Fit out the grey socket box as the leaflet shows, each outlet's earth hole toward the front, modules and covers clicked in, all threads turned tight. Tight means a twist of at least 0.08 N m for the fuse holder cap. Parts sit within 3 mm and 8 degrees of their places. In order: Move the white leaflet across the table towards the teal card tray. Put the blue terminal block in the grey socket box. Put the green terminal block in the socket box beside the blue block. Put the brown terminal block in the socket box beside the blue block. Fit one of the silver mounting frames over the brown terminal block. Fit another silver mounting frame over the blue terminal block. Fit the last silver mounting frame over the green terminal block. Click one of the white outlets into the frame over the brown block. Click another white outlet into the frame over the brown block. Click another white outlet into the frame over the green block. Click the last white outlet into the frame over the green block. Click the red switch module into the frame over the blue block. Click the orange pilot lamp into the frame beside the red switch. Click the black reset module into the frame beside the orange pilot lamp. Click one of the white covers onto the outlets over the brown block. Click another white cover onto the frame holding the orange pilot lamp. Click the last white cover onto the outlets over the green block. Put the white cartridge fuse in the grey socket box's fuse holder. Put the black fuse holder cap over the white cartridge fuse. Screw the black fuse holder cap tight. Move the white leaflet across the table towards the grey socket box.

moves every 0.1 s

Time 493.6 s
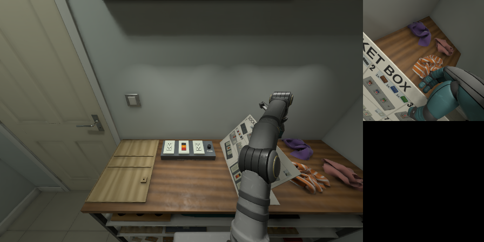C535 R612607367467595501595533498038t513514604i520565605m505565605e556574304

R496508503
R498505502500500503500
R499503501
hold
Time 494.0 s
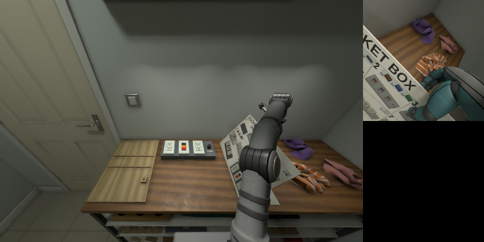C535 R611609368463593500593537498038t513514604i520565605m505565605e557576305

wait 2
Rt500503500i500498500m500497500
Rt500505500i500496500m500495500
Rt500505500m500495500
Rt500504500i500496500m500495500
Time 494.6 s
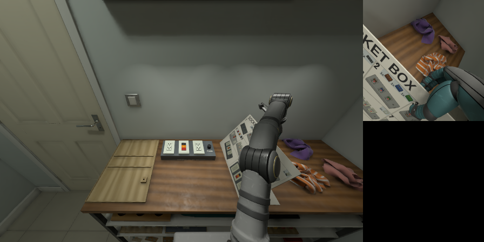C535 R611609368463593500593537498030t513518604i520561605m505560605e557576305

Rt500504500i500496500m500495500
Ri500496500m500495500
Rt500504500i500496500m500495500
Rt500504500i500496500m500495500
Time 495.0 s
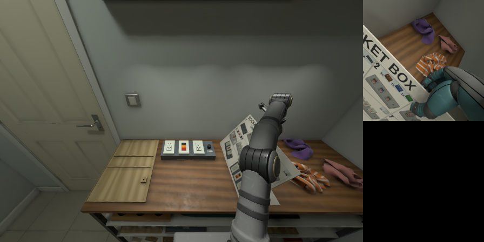C535 R611609368463593500593537498020t513522604i520556605m505554605e557576305

Rt500504500i500496500m500495500
Rt500504500i500496500m500495500
Rt500504500i500496500m500495500
Rt500504500i500496500m500495500
